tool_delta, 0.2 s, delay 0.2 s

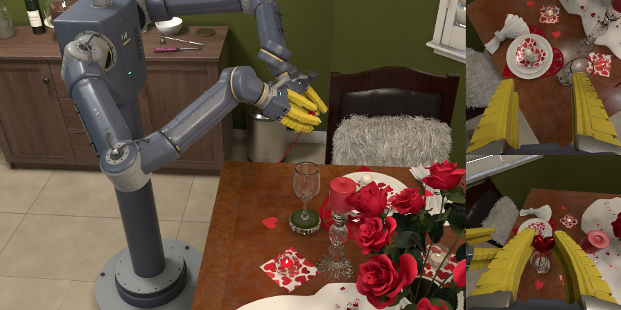R 182 746 1189, 83 55 13, 5 16 -99, 31. L 206 857 1346, 48 82 -32, -57 0 -82, 96. Camera 1167, -3 58 81, 100 5 0

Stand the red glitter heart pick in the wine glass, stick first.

R531462550501515477469 L482437479500499500501
